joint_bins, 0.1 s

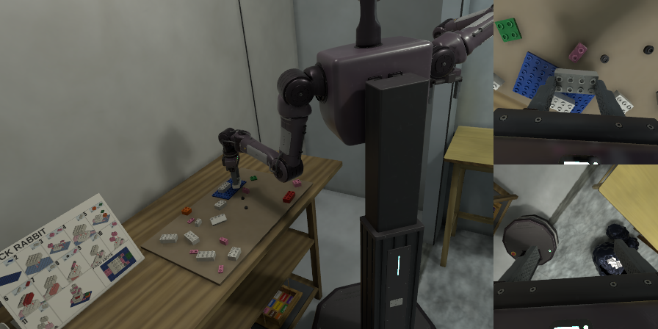R joints 0 113 -14 107 -70 18 108, 369 -491 299, 0 0 -100, 0 -100 0, 110. L joints 6 7 26 90 22 -99 27, 427 447 89, 0 0 -100, -97 26 0, 57. Torso joints 856. Base. Camera -957 487 864, 89 -6 -46, -15 -98 -15

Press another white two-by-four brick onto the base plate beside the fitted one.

128 128 128 128 128 128 128 255 134 130 133 120 116 130 111 106 128 128 128 128
